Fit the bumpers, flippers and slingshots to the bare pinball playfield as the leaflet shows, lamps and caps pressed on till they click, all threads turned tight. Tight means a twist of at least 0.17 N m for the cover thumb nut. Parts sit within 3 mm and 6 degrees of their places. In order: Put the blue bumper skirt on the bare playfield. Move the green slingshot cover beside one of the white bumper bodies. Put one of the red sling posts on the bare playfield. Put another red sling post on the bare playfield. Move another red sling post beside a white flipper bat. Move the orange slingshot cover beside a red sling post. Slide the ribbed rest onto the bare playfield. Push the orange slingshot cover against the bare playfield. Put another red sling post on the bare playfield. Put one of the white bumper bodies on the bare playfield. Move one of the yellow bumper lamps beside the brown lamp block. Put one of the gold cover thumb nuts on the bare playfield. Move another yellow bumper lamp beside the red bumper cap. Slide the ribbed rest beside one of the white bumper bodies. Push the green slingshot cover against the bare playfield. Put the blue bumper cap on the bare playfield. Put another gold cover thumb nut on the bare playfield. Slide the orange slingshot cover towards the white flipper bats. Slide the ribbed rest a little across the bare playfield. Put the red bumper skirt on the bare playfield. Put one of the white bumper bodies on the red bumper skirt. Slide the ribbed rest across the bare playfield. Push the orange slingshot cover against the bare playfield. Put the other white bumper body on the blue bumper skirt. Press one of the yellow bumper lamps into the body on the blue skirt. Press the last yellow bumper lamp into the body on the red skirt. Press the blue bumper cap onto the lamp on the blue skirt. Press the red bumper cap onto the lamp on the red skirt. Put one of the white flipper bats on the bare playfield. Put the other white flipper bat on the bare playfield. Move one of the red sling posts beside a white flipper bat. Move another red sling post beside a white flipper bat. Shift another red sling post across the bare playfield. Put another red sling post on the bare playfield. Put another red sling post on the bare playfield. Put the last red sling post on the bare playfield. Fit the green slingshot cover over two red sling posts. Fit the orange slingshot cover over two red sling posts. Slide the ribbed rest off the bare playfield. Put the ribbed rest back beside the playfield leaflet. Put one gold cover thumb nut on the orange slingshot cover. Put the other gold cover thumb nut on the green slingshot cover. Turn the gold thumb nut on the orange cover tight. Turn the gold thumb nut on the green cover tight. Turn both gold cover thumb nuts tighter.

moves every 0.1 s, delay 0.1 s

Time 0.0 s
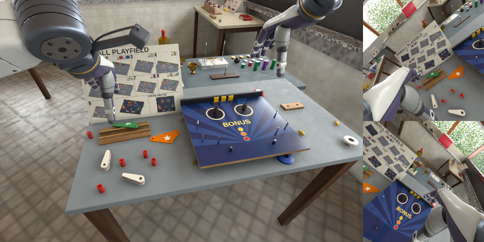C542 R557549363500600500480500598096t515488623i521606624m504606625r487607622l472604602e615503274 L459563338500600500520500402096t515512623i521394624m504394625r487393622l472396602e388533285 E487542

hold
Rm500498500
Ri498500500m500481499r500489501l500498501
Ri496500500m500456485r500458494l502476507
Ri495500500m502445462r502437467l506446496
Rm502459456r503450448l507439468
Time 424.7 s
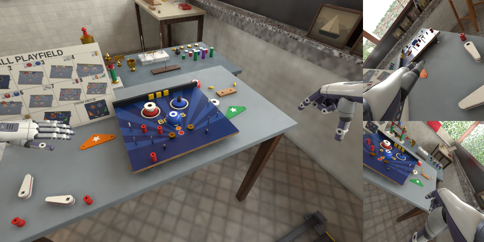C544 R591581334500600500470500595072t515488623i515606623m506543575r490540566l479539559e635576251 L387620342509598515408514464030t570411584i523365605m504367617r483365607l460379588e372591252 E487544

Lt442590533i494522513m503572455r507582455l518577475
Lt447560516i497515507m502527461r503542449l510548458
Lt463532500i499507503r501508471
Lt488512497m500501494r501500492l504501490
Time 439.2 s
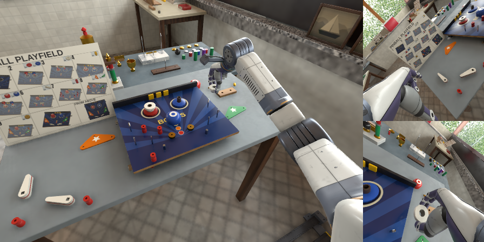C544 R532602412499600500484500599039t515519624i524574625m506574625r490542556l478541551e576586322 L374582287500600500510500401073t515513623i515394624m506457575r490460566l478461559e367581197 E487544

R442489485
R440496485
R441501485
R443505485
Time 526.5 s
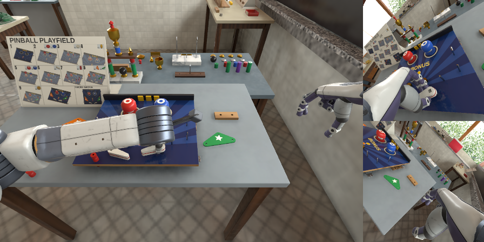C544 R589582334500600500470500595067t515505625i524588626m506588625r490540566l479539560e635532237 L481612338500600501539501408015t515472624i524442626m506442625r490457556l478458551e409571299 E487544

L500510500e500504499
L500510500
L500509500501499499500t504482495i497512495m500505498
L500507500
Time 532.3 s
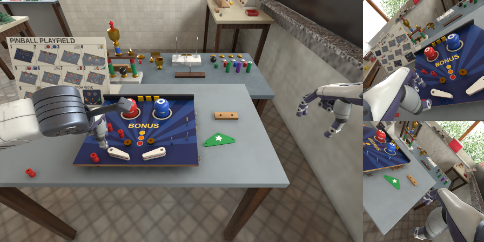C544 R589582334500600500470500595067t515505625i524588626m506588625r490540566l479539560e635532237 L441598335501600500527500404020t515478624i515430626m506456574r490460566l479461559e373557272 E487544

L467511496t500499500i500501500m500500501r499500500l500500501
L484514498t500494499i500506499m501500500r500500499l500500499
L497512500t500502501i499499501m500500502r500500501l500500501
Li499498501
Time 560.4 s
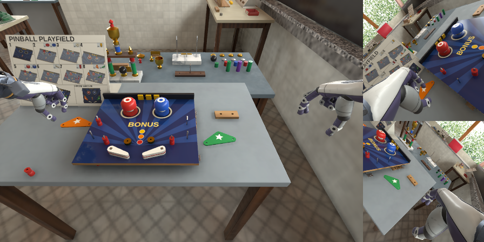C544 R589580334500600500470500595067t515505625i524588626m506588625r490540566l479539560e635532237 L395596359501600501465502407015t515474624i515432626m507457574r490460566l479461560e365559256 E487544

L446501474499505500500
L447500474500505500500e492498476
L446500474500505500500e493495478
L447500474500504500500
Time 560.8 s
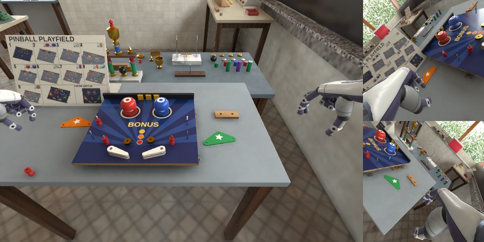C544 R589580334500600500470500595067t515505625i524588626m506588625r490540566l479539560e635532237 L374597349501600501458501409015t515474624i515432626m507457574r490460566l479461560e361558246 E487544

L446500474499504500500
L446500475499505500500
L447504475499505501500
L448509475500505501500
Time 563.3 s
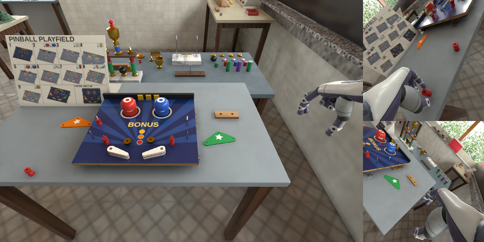C544 R589580333500600500470500595067t515505625i524588626m506588625r490540566l479539560e635532237 L336626332499600501448500415010t515471624i515436626m507457574r490460566l479461560e361567243 E487544

Lt500496500i501507500
Lt500496500i501507500
Lt499500500i501504500
Lt500495498i501507497l500500499
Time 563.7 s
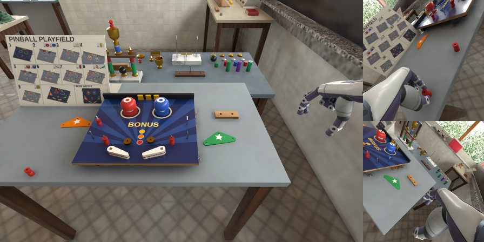C544 R589580334500600500470500595067t515505625i524588626m506588625r490540566l479539560e635532237 L336626332499600501448500415006t515469625i516441627m507457574r490460566l479461560e361567243 E487544

Lt501489496i502511495m500500497r500500497l500500497
Lt502484495i502514495l501500497
Li502513495m500500497r500500497
Lm500500497r500500497l501499498
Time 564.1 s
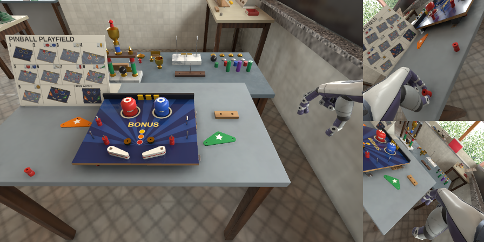C544 R589580334500600500470500595067t515505625i524588626m506588625r490540566l479539560e635532237 L336626332499600500448500415004t516468624i516442625m507456571r490460563l479461556e361567243 E487544

Lm500500497l501499498
Lm500500497r500500497l500500498
Lm500500497r500500497l500500498
hold
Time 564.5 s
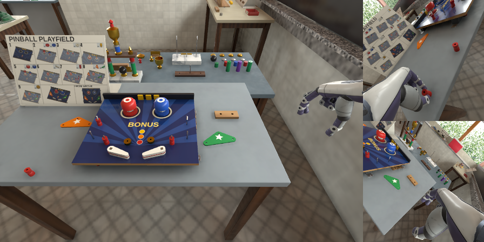C544 R589580333500600500470500595067t515505625i524588626m506588625r490540566l479539560e635532237 L336626332499600500448500415004t516468624i516442625m507456567r490460560l479460554e361567243 E487544

L500498500m500500497r500499498l500499498
L500495500
L500488500
L501481500m500499498r500499498l500499499
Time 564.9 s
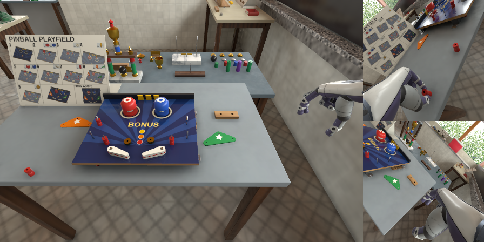C544 R589580333500600500470500595067t515505625i524588626m506588625r490540566l479539560e635532237 L336624332499600500448500415004t516468624i516442625m507456565r490459558l479459552e361566243 E487544

L504467502
L510456503
L520451506r499498499
L531455508
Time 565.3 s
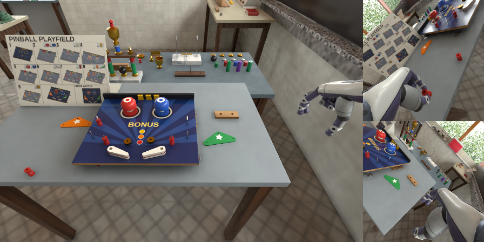C544 R589580333500600500470500595067t515505625i524588626m506588625r490540566l479539560e635532237 L340609333499600501448500414004t516468624i516442625m507455563r490458556l478459551e360562241 E487544

L543467511
L550479513e498491497
L555489515
L556495515
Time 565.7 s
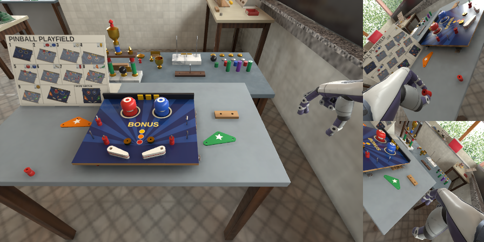C544 R589580334500600500470500595067t515505625i524588626m506588625r490540566l479539560e635532237 L359598337499600500448500414004t516468624i516442625m507455563r490457556l478459551e359558239 E487544

R500500500 L557499515500500499500
L558501516
L558500516
L558500516
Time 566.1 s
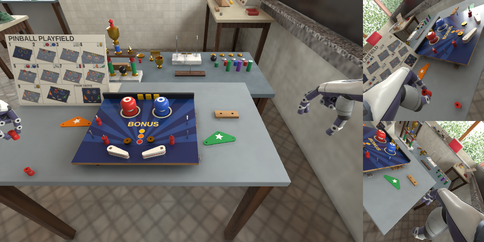C544 R589580333500600500470500595067t515505625i524588626m506588625r490540566l479539560e635532237 L381598343500600500448500414004t516468624i516442625m507455563r490457556l478459551e360559243 E487544

L557500515e505498520
L557500515
L557500515
L557500515
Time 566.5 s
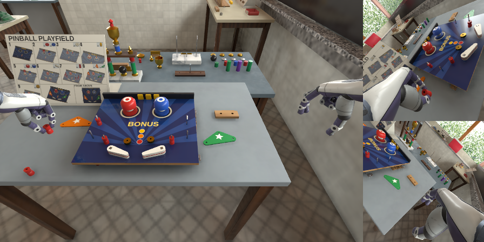C544 R589580333500600500470500595067t515505625i524588626m506588625r490540566l479539560e635532237 L404598349500600500448500414004t516468624i516442625m507455563r490457556l478459551e363559253 E487544

L555502515
L550505513
L533511509
L516515504
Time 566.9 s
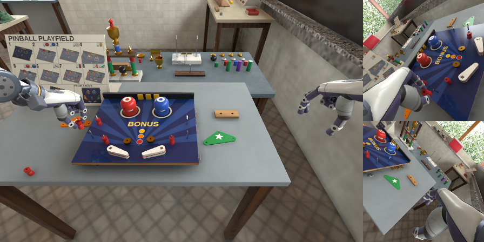C544 R589580333500600500470500595067t515505625i524588626m506588625r490540566l479539560e635532237 L423600353500600500448500415004t516468624i516442625m507455563r490457556l478459551e368560263 E487544

L503512501
hold
hold
hold
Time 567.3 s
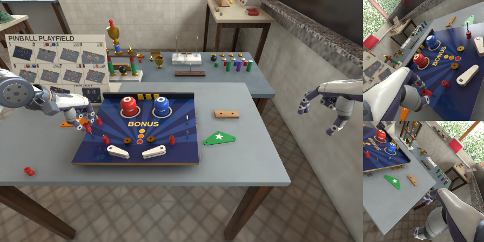C544 R589580333500600500470500595067t515505625i524588626m506588625r490540566l479539560e635532237 L424603354500600500448500414004t516468624i516442625m507455563r490457556l478459551e368561264 E487544

hold
L499500501
L499501502501500500500
hold
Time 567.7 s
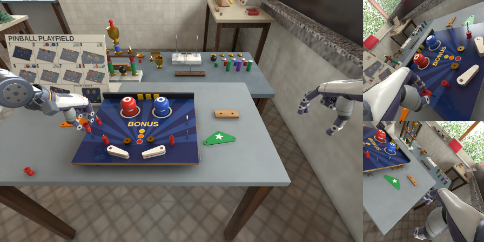C544 R589580333500600500470500595067t515505625i524588626m506588625r490540566l479539560e635532237 L423603354500600501448500414004t516468624i516442625m507455563r490457556l478459551e368561264 E487544

L500502501
L500502501
L500504500
L500507500
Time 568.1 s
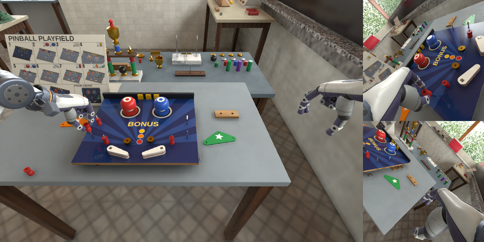C544 R589580333500600500470500595067t515505625i524588626m506588625r490540566l479539560e635532237 L423604355500600501448501414004t516468624i516442625m507455563r490457556l478459551e368562264 E487544

L500510500
L500512500
L500515500
L500516500e500502499
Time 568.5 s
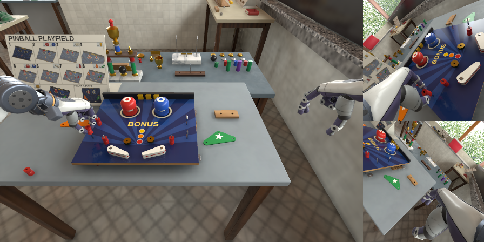C544 R589580333500600500470500595067t515505625i524588626m506588625r490540566l479539560e635532237 L423608355500600501448501414004t516468624i516442625m507455563r490457556l478459551e368564263 E487544

L500516500
L500512500
L500509500
L500504500
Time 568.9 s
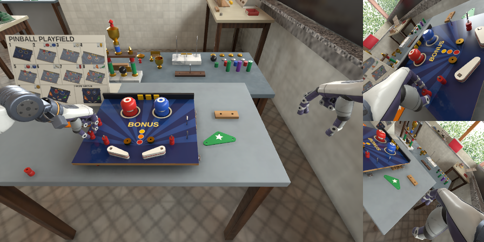C544 R589580333500600500470500595067t515505625i524588626m506588625r490540566l479539560e635532237 L423614355500600501448501415004t516468624i516442625m507455563r490457556l478459551e369565263 E487544

hold
hold
Lt502489497i501509497
Lt501496499i501503499
Lt500501500i500499500
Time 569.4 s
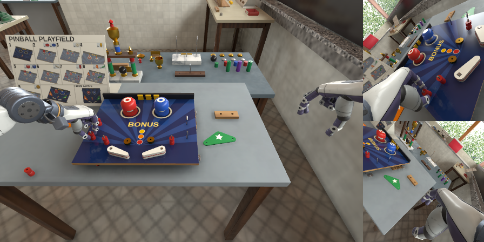C544 R589580333500600500470500595067t515505625i524588626m506588625r490540566l479539560e635532237 L423614355500600501448501415004t516468624i516442625m507455563r490457556l478459551e369565263 E487544

Lt499503500i500497500
Lt499505500i499496500
Lt499507500i499492500m500501505r500502504l500501502
Lt499504500m500501504r500501504l501502505
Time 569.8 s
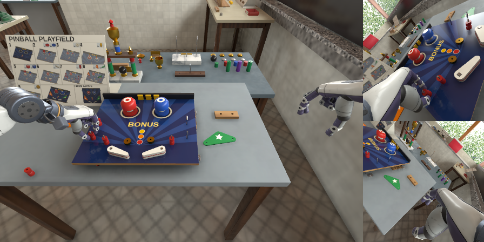C544 R589580333500600500470500595067t515505625i524588626m506588625r490540566l479539560e635532237 L423614355500600501448501415010t516472624i516438626m507455563r490457556l478459551e369565263 E487544

Li500496500m499501508r500502507l500501504
hold
Lm500500505r500499503l500500502
L500499500m500500502r500500502
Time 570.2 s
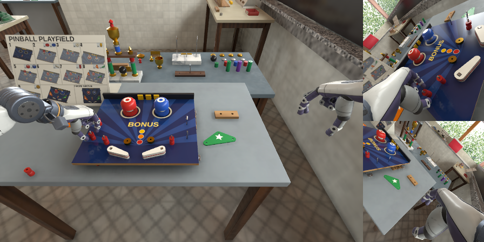C544 R589580333500600500470500595067t515505625i524588626m506588625r490540566l479539560e635532237 L423614355500600501448501414016t515475624i515432626m506457571r490460563l478460556e369565263 E487544

L500492500m500500502r500500502
L500482500l500500502
L497467498r500500502
L492458494l501500501
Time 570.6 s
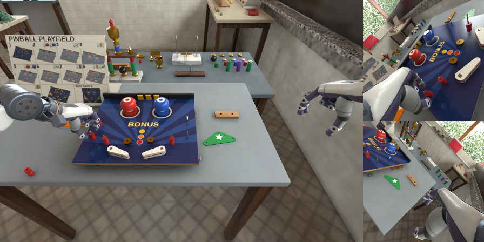C544 R589580333500600500470500595067t515505625i524588626m506588625r490540566l479539560e635532237 L423608354500600501448501414016t515475624i515432626m506457573r490459566l478460558e368563263 E487544

L477463485l501500501
L462478476
L451493469499499500500l500501501
L449499467e485495455
